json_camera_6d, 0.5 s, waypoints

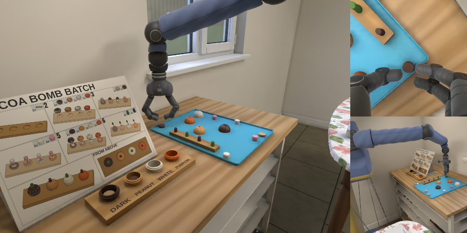R -62 9 969, 2 93 38, -100 3 0, 22, tips 0 -23 159, 15 22 161, -15 21 160. Base. Camera 415, -1 -93 -37
{"arm": {"position": [-0.062, 0.009, 0.969], "rotation": [0.013, 0.375, -0.927, -1.000, 0.026, -0.004], "gripper": 0.022, "thumb": [0.000, -0.023, 0.159], "index": [0.015, 0.022, 0.161], "middle": [-0.015, 0.021, 0.160]}, "base": [0.000, 0.000, 0.000]}

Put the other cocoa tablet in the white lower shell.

{"arm": {"position": [-0.060, 0.036, 0.981], "rotation": [0.013, 0.375, -0.927, -1.000, 0.026, -0.004], "gripper": 0.022, "thumb": [0.000, -0.023, 0.159], "index": [0.015, 0.022, 0.161], "middle": [-0.015, 0.021, 0.160]}, "base": [0.000, 0.000, 0.000]}
